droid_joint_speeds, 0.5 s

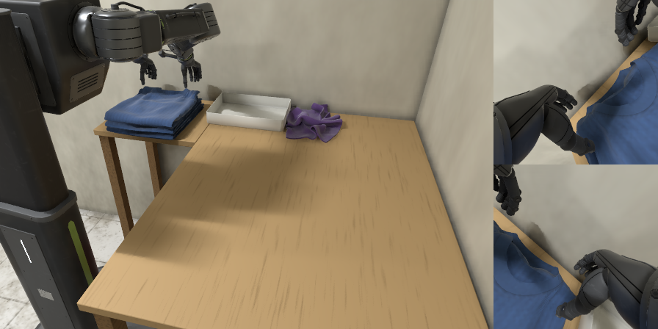R joints 87 14 -114 64 64 -44 63, 666 -53 113, -3 0 -100, 99 10 -3, 66, tips 13 0 104, 18 78 105, 3 79 105, -11 79 102, -23 78 91. L joints 92 25 -121 77 60 -43 73, 644 124 110, -3 0 -100, -100 3 3, 66, tips 13 0 104, 18 -79 105, 4 -79 105, -10 -79 102, -23 -80 90. Torso joints 774. Base. Camera -588 -723 612, 80 27 -54, 32 -95 0

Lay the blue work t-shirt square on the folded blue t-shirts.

[0.00, -0.01, 0.01, -0.03, 0.04, -0.01, -0.04, 0.49, 0.000, 0.025, 0.000, 0.000, -0.014, 0.001, 0.000, -0.011, 0.000, 0.000, -0.011, 0.000, -0.001, -0.008, 0.003, 0.00, 0.00, 0.01, -0.03, 0.06, -0.02, -0.02, 0.44, 0.000, -0.020, 0.001, 0.000, 0.014, 0.001, 0.000, 0.009, 0.000, 0.000, 0.011, 0.000, 0.000, 0.010, 0.003, 0.000, 0.000, 0.000, 0.000]
